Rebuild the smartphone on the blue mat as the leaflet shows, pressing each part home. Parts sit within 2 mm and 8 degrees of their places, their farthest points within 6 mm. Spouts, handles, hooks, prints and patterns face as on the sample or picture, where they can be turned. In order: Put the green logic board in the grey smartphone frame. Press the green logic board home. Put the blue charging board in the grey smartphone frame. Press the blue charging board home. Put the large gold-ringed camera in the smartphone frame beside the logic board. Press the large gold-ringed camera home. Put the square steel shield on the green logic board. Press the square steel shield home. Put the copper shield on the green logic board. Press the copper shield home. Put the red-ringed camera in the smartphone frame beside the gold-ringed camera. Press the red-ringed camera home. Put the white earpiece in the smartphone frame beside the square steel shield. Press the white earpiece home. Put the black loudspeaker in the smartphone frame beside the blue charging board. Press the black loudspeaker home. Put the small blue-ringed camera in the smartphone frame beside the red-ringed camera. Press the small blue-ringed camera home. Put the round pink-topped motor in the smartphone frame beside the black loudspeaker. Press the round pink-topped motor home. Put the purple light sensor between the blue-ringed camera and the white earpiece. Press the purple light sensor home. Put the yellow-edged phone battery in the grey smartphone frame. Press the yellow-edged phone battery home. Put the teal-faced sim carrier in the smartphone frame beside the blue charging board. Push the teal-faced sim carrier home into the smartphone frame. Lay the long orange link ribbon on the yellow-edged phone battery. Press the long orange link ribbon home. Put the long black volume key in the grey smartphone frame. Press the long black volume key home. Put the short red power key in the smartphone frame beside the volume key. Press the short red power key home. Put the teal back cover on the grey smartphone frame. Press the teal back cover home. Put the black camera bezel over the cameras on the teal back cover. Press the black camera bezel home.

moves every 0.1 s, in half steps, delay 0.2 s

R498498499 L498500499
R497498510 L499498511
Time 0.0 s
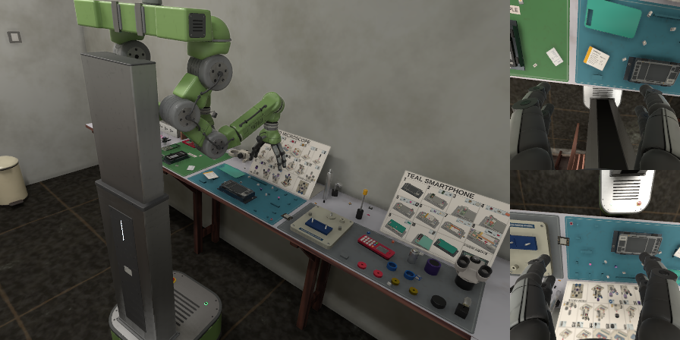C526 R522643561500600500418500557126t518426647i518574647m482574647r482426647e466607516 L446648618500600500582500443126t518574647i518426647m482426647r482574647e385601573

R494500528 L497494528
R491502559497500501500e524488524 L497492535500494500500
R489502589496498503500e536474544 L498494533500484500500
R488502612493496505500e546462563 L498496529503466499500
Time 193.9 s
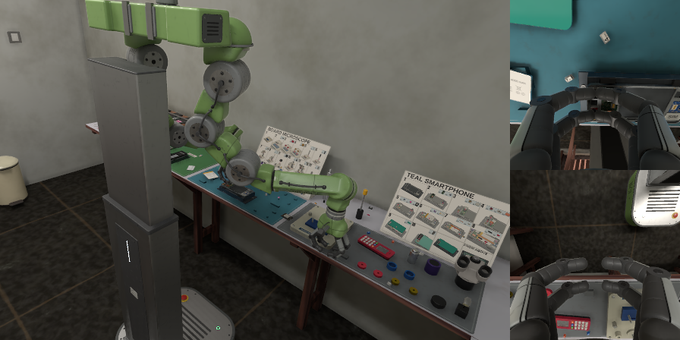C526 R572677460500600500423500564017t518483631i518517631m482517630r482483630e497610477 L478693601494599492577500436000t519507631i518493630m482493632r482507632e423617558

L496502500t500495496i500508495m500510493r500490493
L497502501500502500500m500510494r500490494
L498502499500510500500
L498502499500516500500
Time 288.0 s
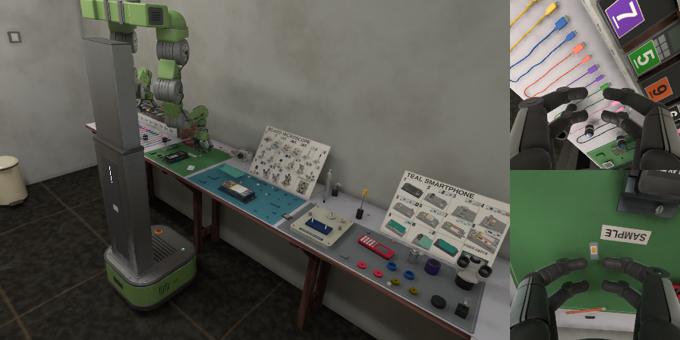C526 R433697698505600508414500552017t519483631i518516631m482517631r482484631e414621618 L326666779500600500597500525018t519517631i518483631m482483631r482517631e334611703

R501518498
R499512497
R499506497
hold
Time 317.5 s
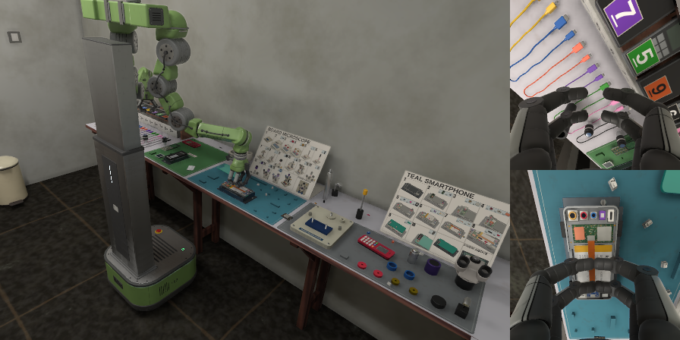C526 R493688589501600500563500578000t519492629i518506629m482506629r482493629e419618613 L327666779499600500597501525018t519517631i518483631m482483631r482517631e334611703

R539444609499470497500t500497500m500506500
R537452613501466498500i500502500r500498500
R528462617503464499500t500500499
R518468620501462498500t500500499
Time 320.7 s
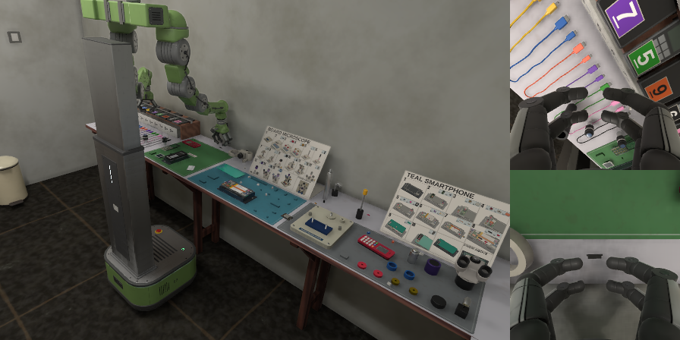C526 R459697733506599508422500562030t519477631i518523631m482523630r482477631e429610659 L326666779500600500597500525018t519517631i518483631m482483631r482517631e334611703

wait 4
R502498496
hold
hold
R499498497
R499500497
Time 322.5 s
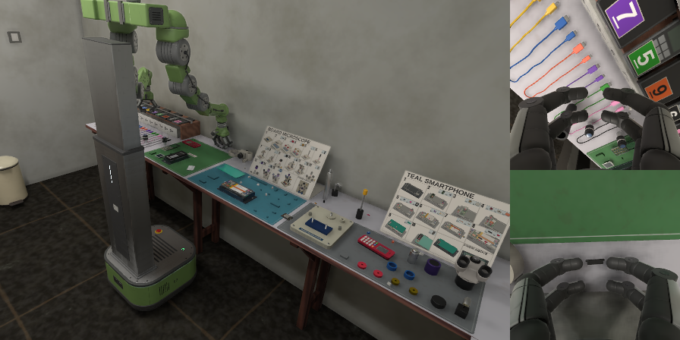C526 R460702733506600508424499565030t519477630i518523630m482523630r482477631e431609661 L326666779500600500597500525018t519517631i518483631m482483631r482517631e334611703

hold
R500498496t500506500i500495500m500495500r500506500
R500496496t500511500i500489500m500489500r500511500
Rt500501499i500498499m500498499r500503499
Rt500502499i500495498m500495498r500504498
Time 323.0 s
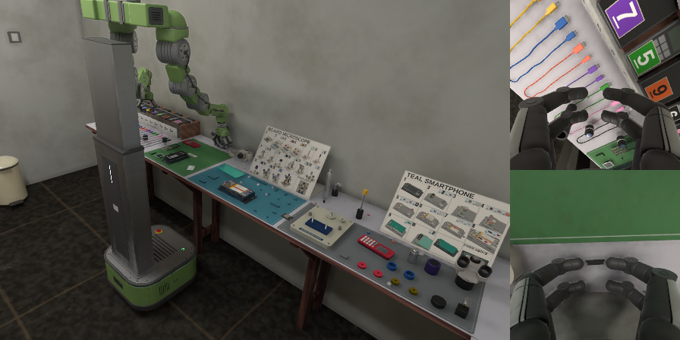C526 R460702733506600508424500565025t519480630i518521630m482521630r482480631e431609661 L326666779500600500597500525018t519517631i518483631m482483631r482517631e334611703

Rt500501498i500495497
Rt500504499i500494498m500495498r500505498
Rt500505498i500493497m500495498r500505498
Rt500506497i500491497m500495498r500506498
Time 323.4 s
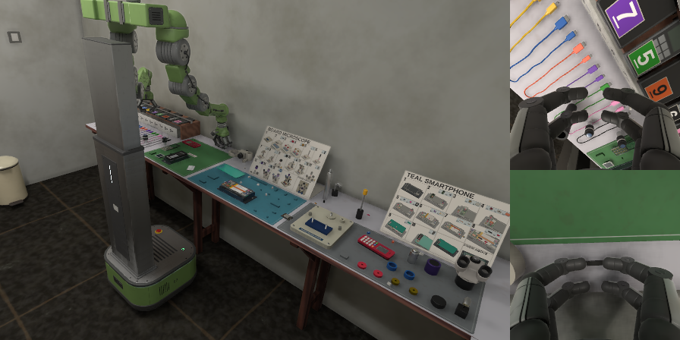C526 R460702733506600508424500565020t519482630i518518630m482516629r482485629e431609661 L326666779500600500597500525018t519517631i518483631m482483631r482517631e334611703

Rt500507497m500496499
Ri500490496r500503499
Ri500491496r500501500
R499496497t500506497
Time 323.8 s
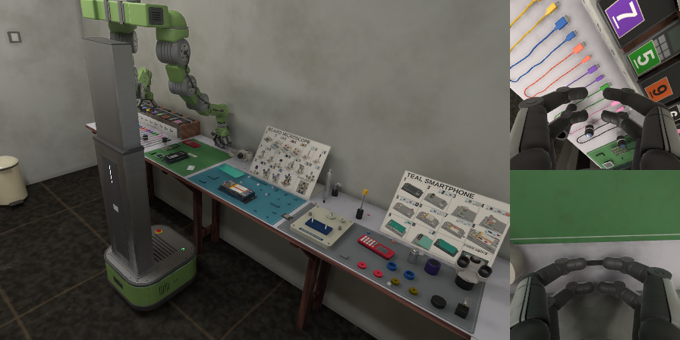C526 R460702733506600508424500565020t519482631i518518631m482510627r482491627e431609661 L326666779500600500597500525018t519517631i518483631m482483631r482517631e334611703

R500490496m500501501r500499501
R501484494t500505498i500492497
R501478489m500502501r500498501
R500476482500496500500i500493497
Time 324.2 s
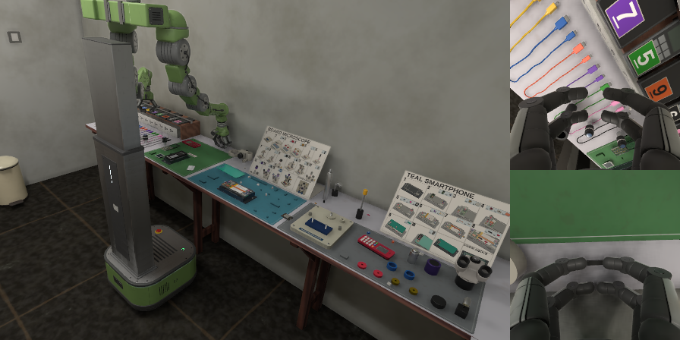C526 R460700733506599508424500564019t519482631i518518631m482510627r482491628e430610661 L326666779500600500597500525018t519517631i518483631m482483631r482517631e334611703

R501474476500490500500
R501474469500472500500
R502474467500454500500
R501476464500434500500
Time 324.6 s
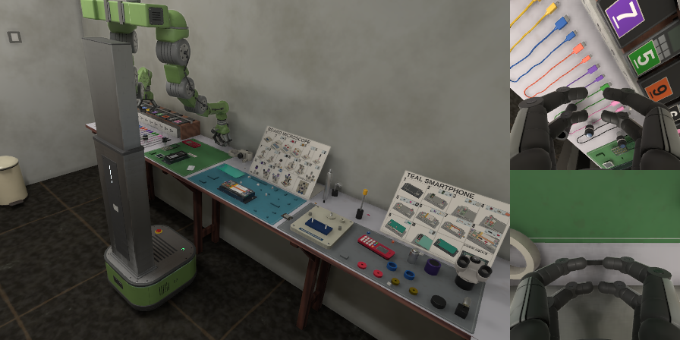C526 R460696729506599508420500561019t519482631i518518631m482511628r482489628e429611656 L326666779500600500597500525018t519517631i518483631m482483631r482517631e334611703

R504478463500422500500
R504480463500418500500
R503480465500416500500
R502482467500416500500e500490482
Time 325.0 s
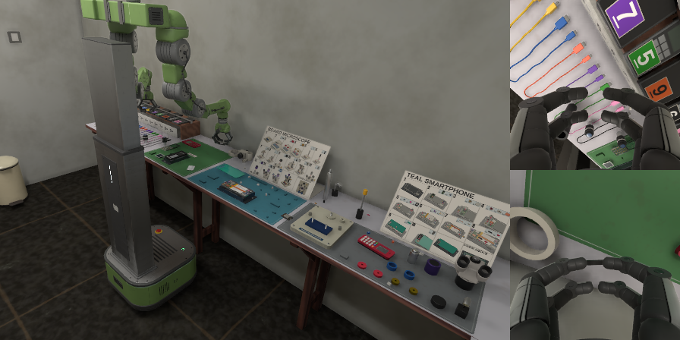C526 R461691722502599510401500517019t519482631i518518631m482512628r482489628e428613648 L326666779500600500597500525018t519517631i518483631m482483631r482517631e334611703

R502484467500416500500
R502486467500416500500
R502486467500414500500
R503484468500416500500
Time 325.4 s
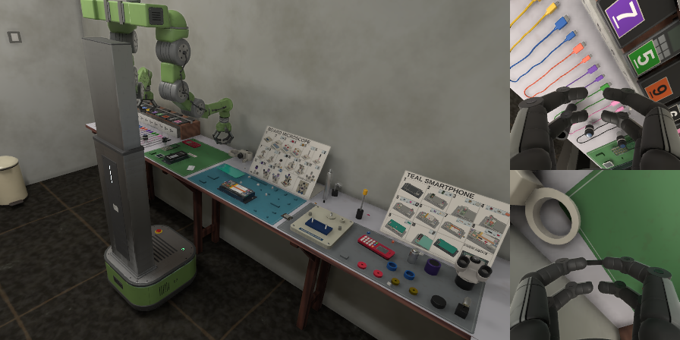C526 R461688716495599510409500459019t519482631i518518631m482512628r482489628e428612643 L326666779500600500597500525018t519517631i518483631m482483631r482517631e334611703

R503484465500416500500
R502484462500416500500
R503484461500418500500
R501486460500424500500
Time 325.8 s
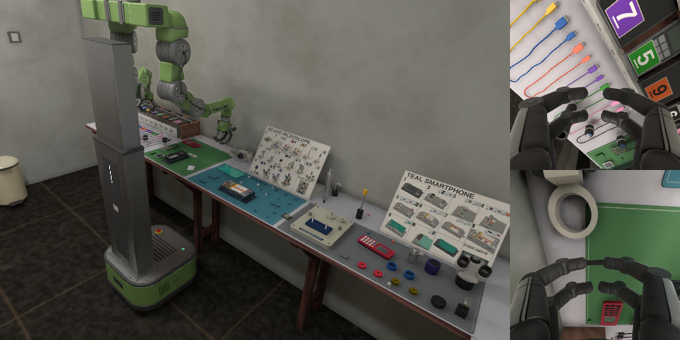C526 R461685709491599506448500415019t519482631i518518631m482512628r482489628e428611640 L326666779500600500597500525018t519517631i518483631m482483631r482517631e334611703

R500486462500436500500
R501484460500456500500
R502484462500474500500
R501490473498488499500
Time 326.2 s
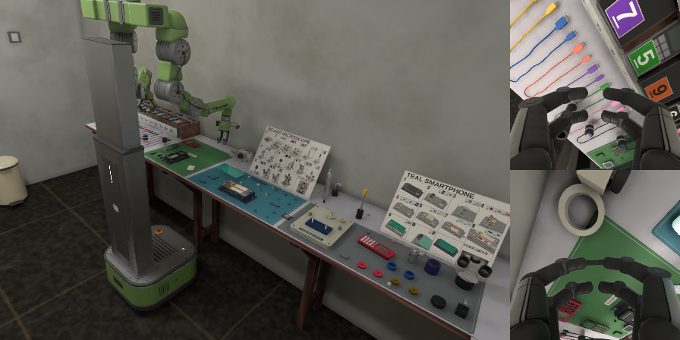C526 R461682702489599501494500400019t519482631i518518631m482512628r482489628e427609637 L326666779500600500597500525018t519517631i518483631m482483631r482517631e334611703

hold
hold
hold
hold
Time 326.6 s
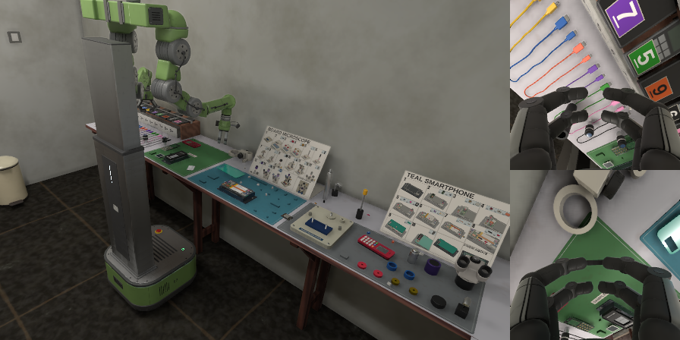C526 R462680697490599499503500400019t519482631i518518631m482512628r482489628e425609634 L326666779500600500597500525018t519517631i518483631m482483631r482517631e334611703

hold
B499498500
B494493500
B488486500
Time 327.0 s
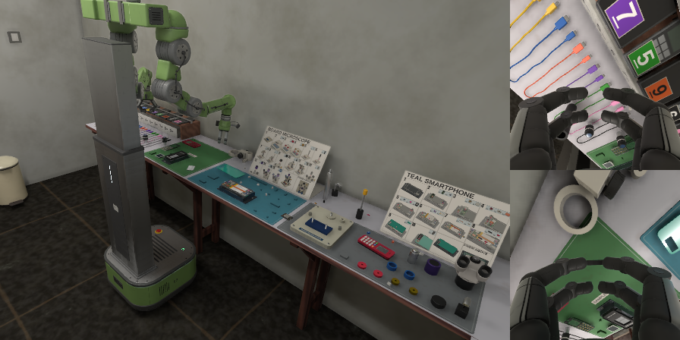C526 R462680697490599499502499400019t519482631i518518631m482512628r482489628e425609634 L326666779500600500597500525018t519517631i518483631m482483631r482517631e334611703

B481479499
B475471499
B469464499
B464459500
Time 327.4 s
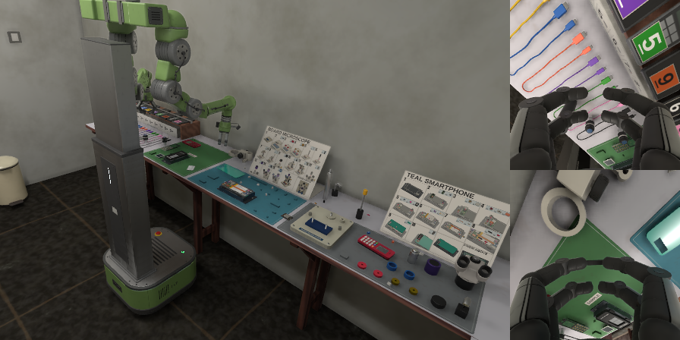C526 R463680690490599499502499400019t519482631i518518631m482512628r482489628e426609627 L328666772500600499597500525018t519517631i518483631m482483631r482517631e335611696

R502498496502500501500 B460455499
B457451499
B455447499
B453445499
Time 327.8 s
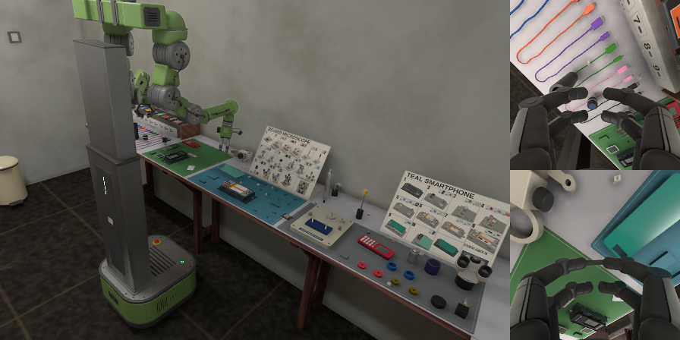C526 R467680666490599500502500400019t519482631i518518631m482512628r482489628e430609606 L332666748500600500597500524018t519517631i518483631m482483631r482517631e339611675

B452445499
B452445499
B453447499
B455449499
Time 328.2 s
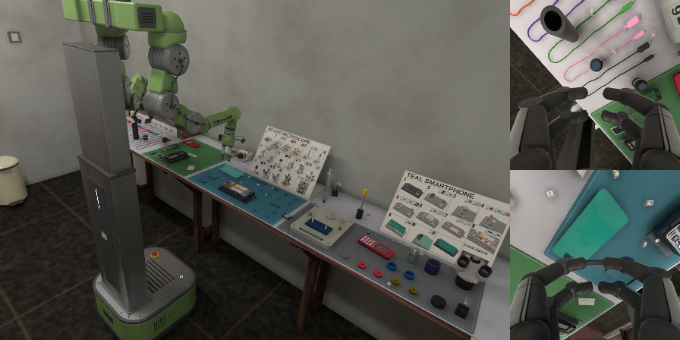C526 R472680637489599500502500400019t519482631i518518631m482512628r482489628e435609577 L337666719500600500597500524018t519517631i518483631m482483631r482517631e344611646

B458453499
B463457499
B468463499
B473468499
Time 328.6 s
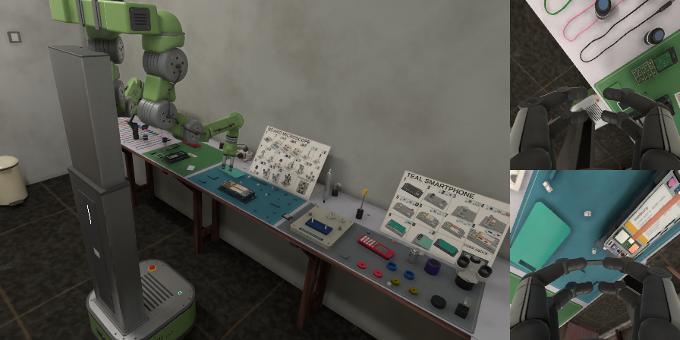C526 R476680609489599500501500400019t519482631i518518631m482512628r482489628e439609549 L341666692500600500597500524018t519517631i518483631m482483631r482517631e348611619

B479475499
B485482500
B491490500
hold
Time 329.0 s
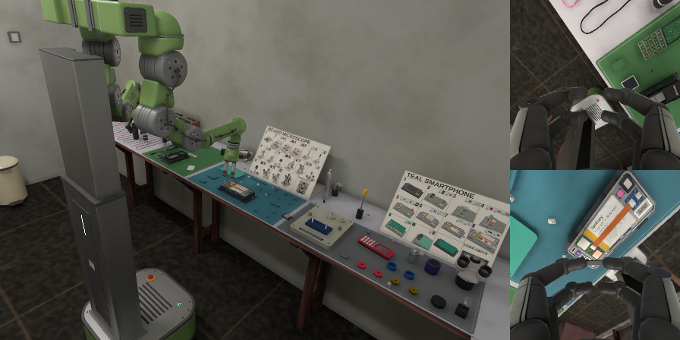C526 R479680592489599500501500400019t519482631i518518631m482512628r482489628e442609531 L345665676500600500597500524018t519517631i518483631m482483631r482517631e351611601

hold
hold
hold
hold
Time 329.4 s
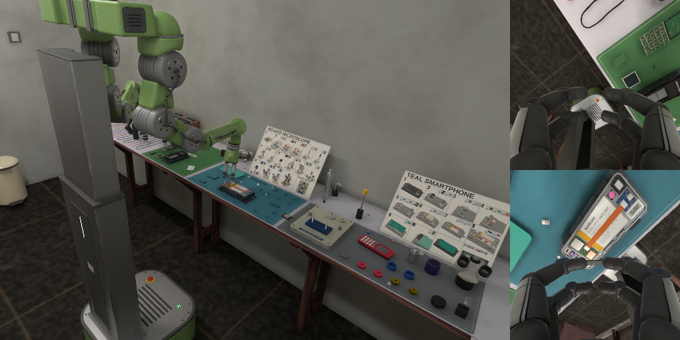C526 R479680591490599500501500400019t519482631i518518631m482512628r482489628e442609528 L345666674500600500597500524018t519517631i518483631m482483631r482517631e352611598

hold
hold
hold
hold
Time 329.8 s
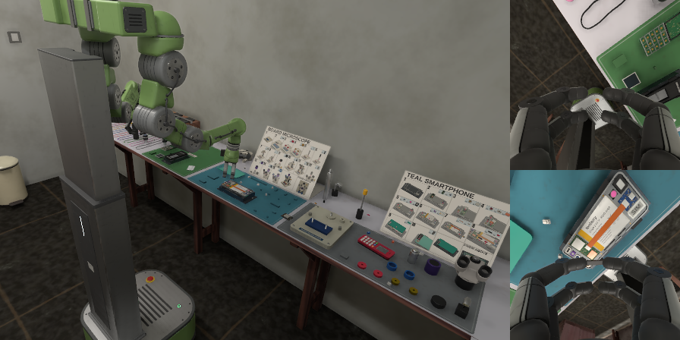C526 R479680591490599500501500400019t519482631i518518631m482512628r482489628e442609528 L345666674500600500597500524018t519517631i518483631m482483631r482517631e352611598

hold
R500502487
R501506476500496500500
R503510472500482500500
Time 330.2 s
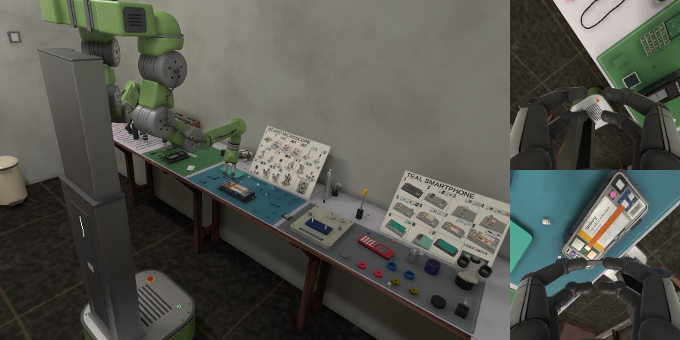C526 R479680591490599500501500400019t519482631i518518631m482512628r482489628e442609528 L345666674500600500597500524018t519517631i518483631m482483631r482517631e352611598

R503510477500468500500
R502512479500450500500
R502514479501438498500
R502516479501430498500
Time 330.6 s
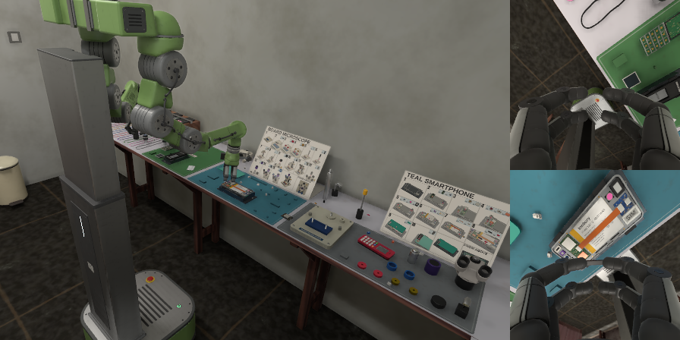C526 R479682586490599498517500401019t519482631i518518631m482512628r482489628e441609526 L344666674500600500597500524018t519517631i518483631m482483631r482517631e352611598

R501516480500432500500
R502516483500440500500
R503516486500452500500
R500520487500466500500
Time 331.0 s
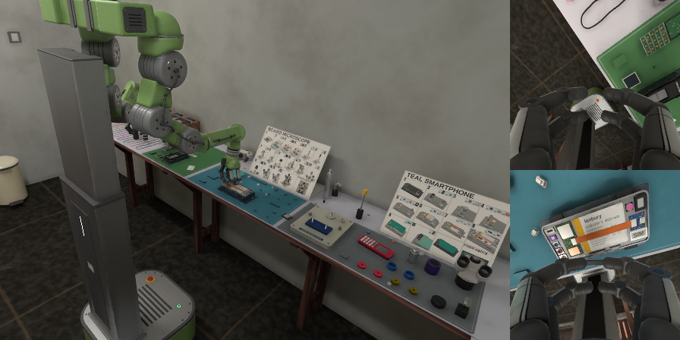C526 R480685582492599494560500420019t519482631i518518631m482512628r482489628e441609525 L345666674500600500597500524018t519517631i518483631m482483631r482517631e352611598

R500520491501480498500
R500518496501490498500
R499512497
R499508497
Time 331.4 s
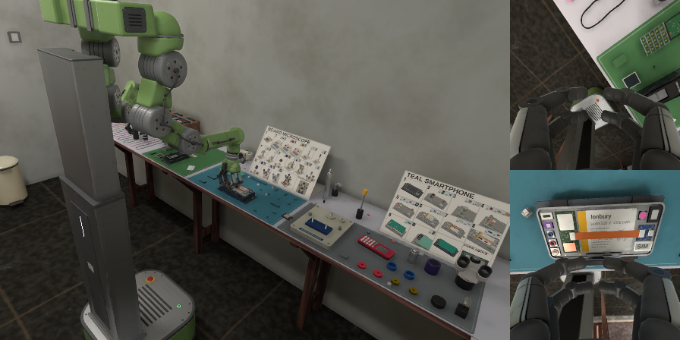C526 R480690580494600492576499435019t519482631i518518631m482512628r482489628e440609524 L345666674500600500597500524018t519517631i518483631m482483631r482517631e352611598

R499504497
R501502498
hold
R499500497
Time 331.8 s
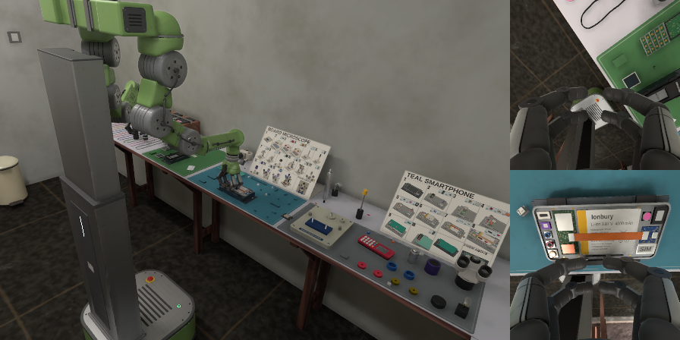C526 R480691580494600492576499436019t519482631i518518631m482512628r482489628e440610524 L345666674500600500597500524018t519517631i518483631m482483631r482517631e352611598

hold
R499500497
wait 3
R501500498495502504500
R502502496491502509500
hold
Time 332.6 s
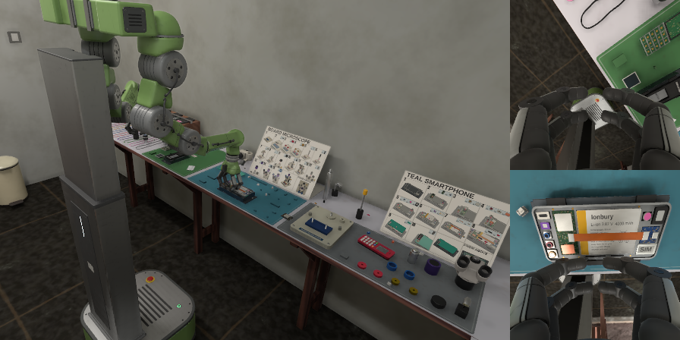C526 R480692580494599492576499435019t519482631i518518631m482512628r482489628e440610524 L345666674500600500597500524018t519517631i518483631m482483631r482517631e352611598

R501502498
R499506497500502500500
R499510497
hold
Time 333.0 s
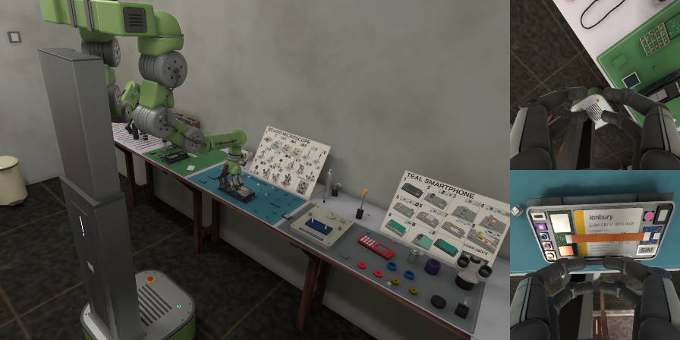C526 R481692580490599488576499435019t519482631i518518631m482512628r482489628e443609527 L345666674500600500597500524018t519517631i518483631m482483631r482517631e352611598

R499502497
R499502497
R501502498
hold
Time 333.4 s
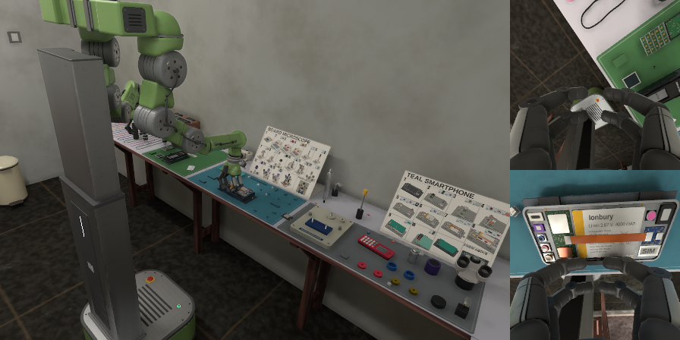C526 R481693580490599488575499434019t519482631i518518631m482512628r482489628e443610528 L344666674500600500597500524018t519517631i518483631m482483631r482517631e352611598

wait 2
Rt500502499i500496498
R499502497t500499500i500499500
Ri500501500m500501500r500499500
Rt500498500i500502500m500502500r500498500
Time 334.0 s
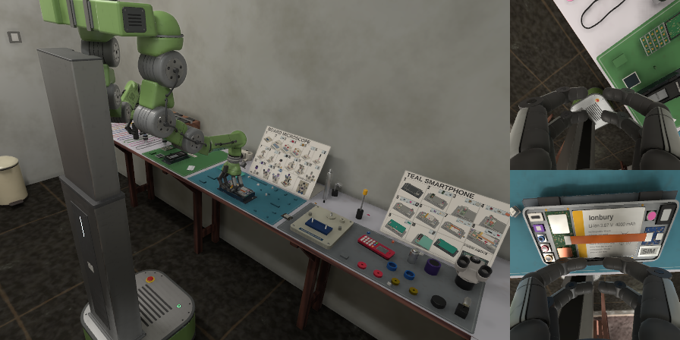C526 R481693580490599488575499434020t519482631i518518631m482512628r482489628e443610528 L344666674500600500597500524018t519517631i518483631m482483631r482517631e352611598

R499498497t500497500i500503500m500503500r500497500
Rt500496500i500504500m500504500r500496500
R501496498t500496500i500505500
Rt500499500i500501500m500504501r500495501
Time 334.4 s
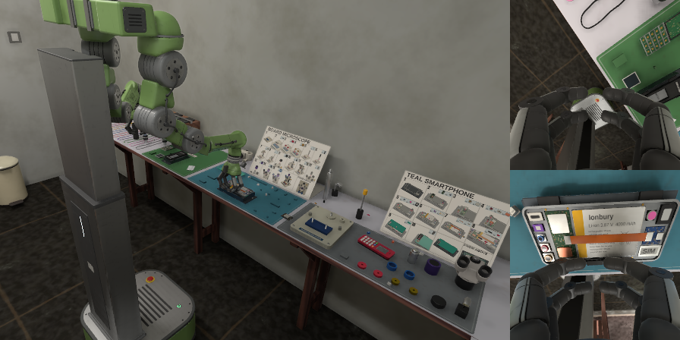C526 R480693580490599488575499434023t519480631i518520631m482514628r482487628e443610528 L345666674500600500597500524018t519517631i518483631m482483631r482517631e352611598

Rt500501500i500499500m500504502r500495502
Rm500504502
R499500497503500499500t500506500i500498500m500499502r500501502
R498500495512498490500t500507500i500495500m500496501r500504501
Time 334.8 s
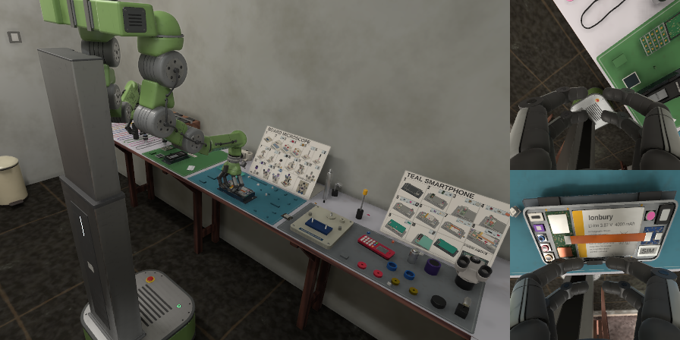C526 R481693580490599488575499434027t519479631i518521631m482518629r482482629e443610528 L344666674500600500597500524018t519517631i518483631m482483631r482517631e352611598

R498500492520496483500i500495500
R496500491516498486500t500504500i500495500m500495500r500505500
Ri500495500m500495500r500505500
R501500498503500499500t500502500i500495500m500495500r500505500
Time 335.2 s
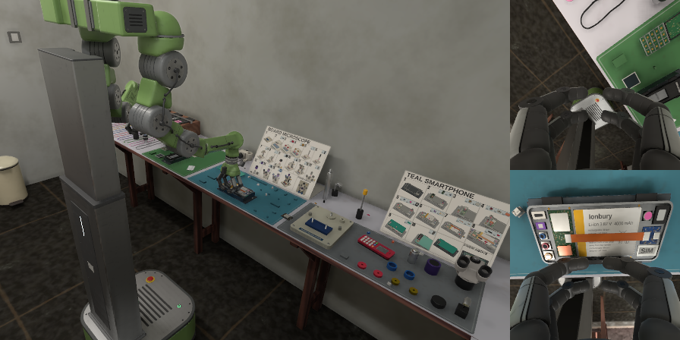C526 R481693580497600497576500435015t519485631i518517631m482515631r482485631e439611522 L345666674500600500597500524018t519517631i518483631m482483631r482517631e352611598

Rt500503500i500495500m500495500r500505500
R500500500t500503500i500495500m500495500r500505500
Rt500504500i500495500m500495500r500505500
Rt500504500i500495500m500495500r500505500
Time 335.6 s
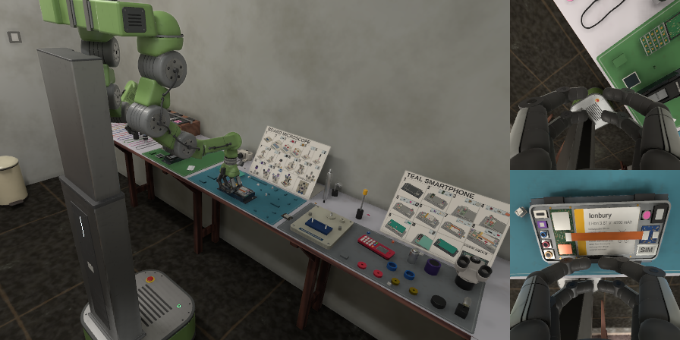C526 R481693580499600499576500435007t519488631i518512631m482510631r482490631e437612520 L345666674500600500597500524018t519517631i518483631m482483631r482517631e352611598

R499500497t500504500i500495500
R499502497t500504500i500496500
R499508497t500501499i500498499m500497498r500504498
R499520497t500502498i500496498m500494497r500506497
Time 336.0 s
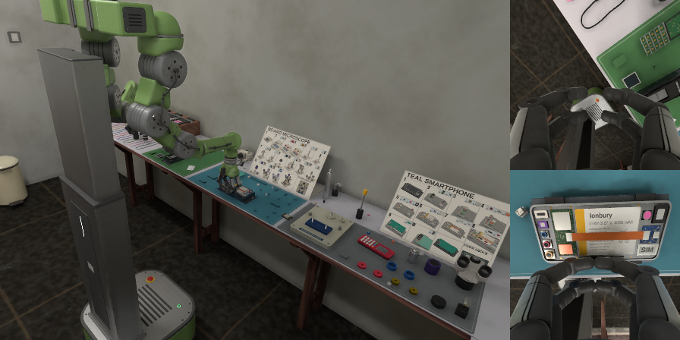C526 R480693580499600499576500435000t519493631i518507631m482507632r482494632e437612520 L344666674500600500597500524018t519517631i518483631m482483631r482517631e352611598

R498530495t500504496i500492495m500490494r500510494
R498528492t500507496i500489494m500486491r500514491
Ri500489495m500486490r500514490
R496524491m500486491r500514491
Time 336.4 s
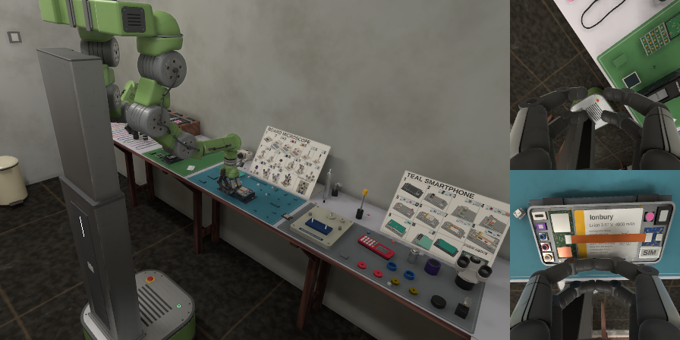C526 R481695580500600500576500435000t519494627i518505627m482506631r482495631e437612520 L344666674500600500597500524018t519517631i518483631m482483631r482517631e352611598

hold
hold
Lt500506506i500494506m500493506r500507506
Lt500520514i500476515m500476515r500524515
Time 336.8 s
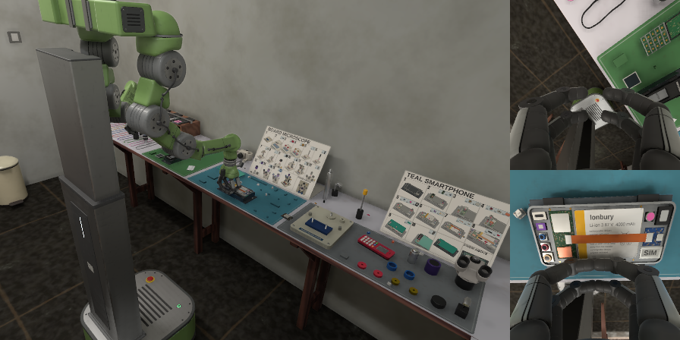C526 R481695580500600501576500435000t519494627i518505627m482506631r482495631e437612520 L344666674500600500597500524018t519517631i518483631m482483631r482517631e352611598

Lt500541517i500456517m500456517r500544517
Lt500547510i500451509m500451509r500549509
hold
Lt500519498i500482498m500482498r500518498
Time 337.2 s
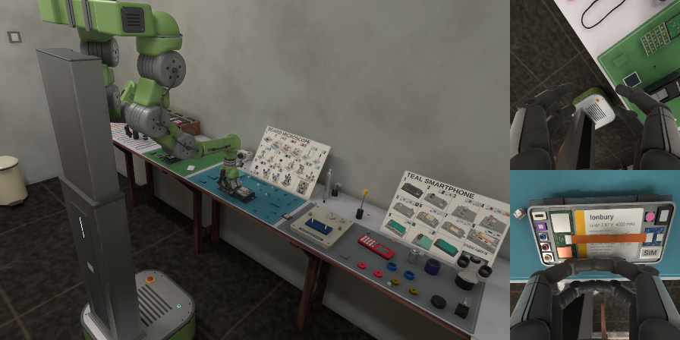C526 R481695580500600501576500435000t519494627i518505627m482506631r482495631e437612520 L344666674500600500597500524077t519546647i518452648m482453648r482547648e352611598

Rt500506499m500487491r500513491
Rt500505499i500490497
R496518491i500491497m500488491r500512491
R498490492t500501500i500496499m500493494r500506494
R498460490t500494502i500505502m500504497r500496497
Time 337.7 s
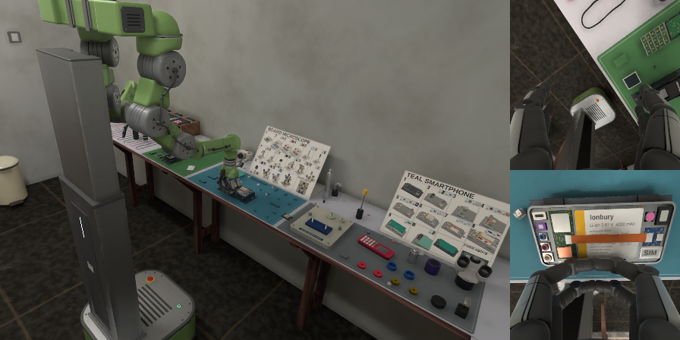C526 R481695580500600501576500435000t519494627i518505627m482506631r482495631e437612520 L344666674500600500597500524126t519573647i518426647m482426647r482574647e352611598

R506444497497510501500t500489503i500512503m500511500r500489500
R511446497499522502500t500490502i500512502m500512501r500488501
R513454498499540502500m500509502r500491502
R515454497499556502500t500499500i500503501m500503501r500497501
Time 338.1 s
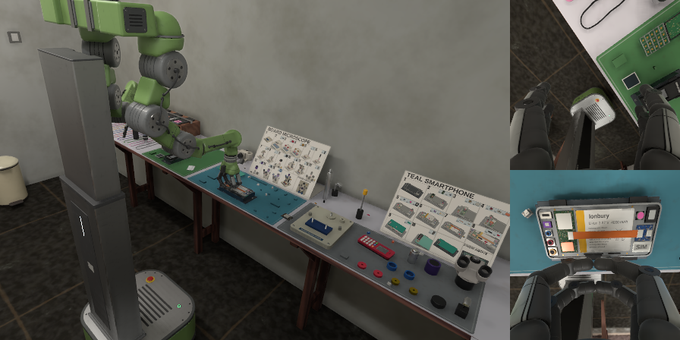C526 R481689579499600499575500434004t519489629i518509629m482509629r482491629e436611519 L345666675500600500597500524126t519574647i518426647m482426647r482574647e352611598

R516458500500570500500
R516460500500576500500r500501500
R514464499497578501500t500501500i500499500m500499500
R514462499499578502500
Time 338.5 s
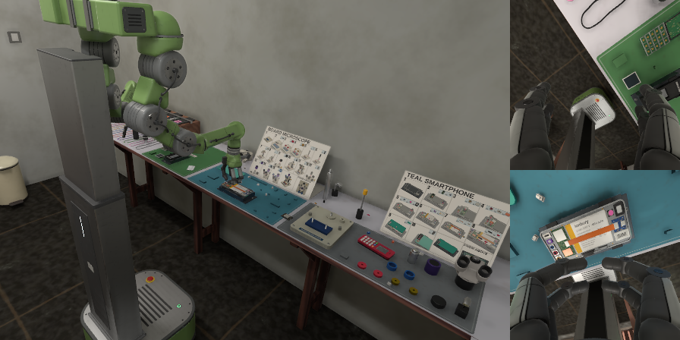C526 R484679579498600500546501411017t519483630i518517631m482517631r482483631e437609519 L344666674500600500597500524126t519574647i518426647m482426647r482574647e352611598

R513464498500578500500
R513464498500578500500t500501500i500499500m500499500r500501500e505490503
R513466498498576499500
R514466499500576500500
